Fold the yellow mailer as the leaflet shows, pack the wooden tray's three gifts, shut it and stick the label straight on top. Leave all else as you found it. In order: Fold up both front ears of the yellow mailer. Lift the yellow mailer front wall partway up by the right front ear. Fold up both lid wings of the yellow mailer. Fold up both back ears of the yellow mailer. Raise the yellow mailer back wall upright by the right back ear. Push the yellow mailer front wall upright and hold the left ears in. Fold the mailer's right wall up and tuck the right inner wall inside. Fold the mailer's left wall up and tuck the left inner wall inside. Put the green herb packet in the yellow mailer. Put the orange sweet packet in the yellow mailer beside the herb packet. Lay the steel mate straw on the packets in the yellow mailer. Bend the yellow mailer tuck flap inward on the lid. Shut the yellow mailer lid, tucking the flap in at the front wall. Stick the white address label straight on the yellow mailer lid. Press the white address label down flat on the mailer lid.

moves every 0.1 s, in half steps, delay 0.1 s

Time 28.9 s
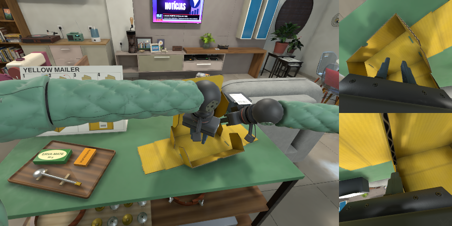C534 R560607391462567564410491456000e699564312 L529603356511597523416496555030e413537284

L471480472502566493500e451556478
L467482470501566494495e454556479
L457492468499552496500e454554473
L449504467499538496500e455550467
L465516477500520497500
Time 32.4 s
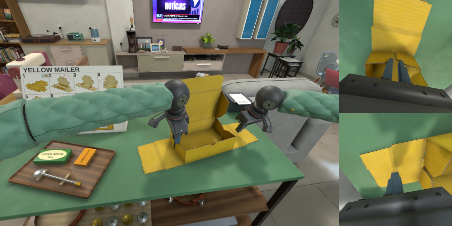C534 R585619389486596524408497460000e700562311 L509610362508599513469490594015e403550282

R587504526468496480500
R583506525469496482500
R554502515480498488500
hold
hold
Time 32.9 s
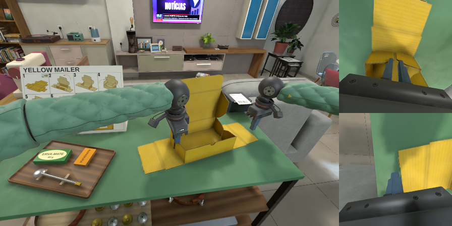C534 R603621395499600500409500458000e699563312 L509610362508599512469491594015e403551282

R499498498
hold
hold
R497498500
hold
hold
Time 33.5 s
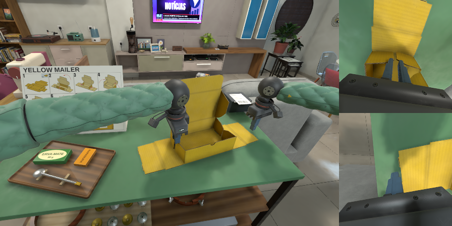C534 R603621395500600500409500458000e699562312 L509610362508599512469491594015e403551282

R500498500
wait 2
R500512497
R496524495499502498500e494510508
R489520493e488506510
R484506493500500500500e488504510
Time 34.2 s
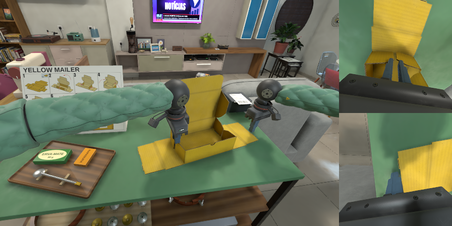C534 R602624394500600500409500459000e699563313 L509610362508599512469491594015e403551282

R489500493e491504508
R493500495503500503500
R493496495516500513500
R493494495530500524500
R493490495535502533500
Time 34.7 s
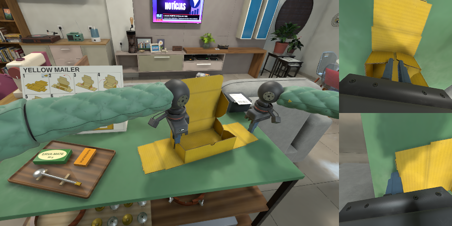C534 R601624394496600508409499459000e700563311 L509610362507599512469491595015e403550282

R492486494535506536500
R489478493532512536500
R485470494528514534500e547522463
R480458491516510528500
R475448489501504523516
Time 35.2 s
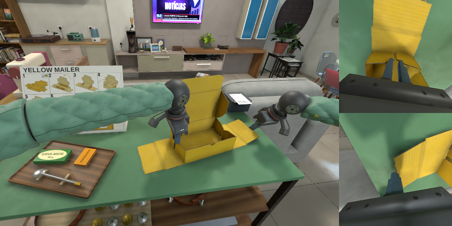C534 R600619394470588537408484466000e717570300 L509610362507599512469490595014e403550282

R469436487494500518500
R462428485494498518539
R457434483493498519500e488490507
R457448483491500523531
R455474483486498530500
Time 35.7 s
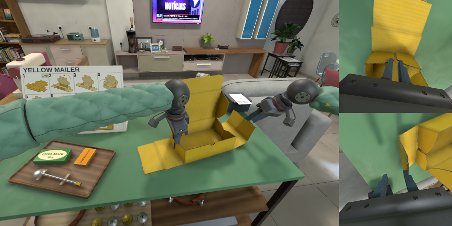C534 R592604390456583533412467467052e718568298 L509610362507599512469490595014e403550282

R455500483481496539521
R455524483474494547500
R456538485471494550500
R459546485474494547500
R460542486478494542488e500592513
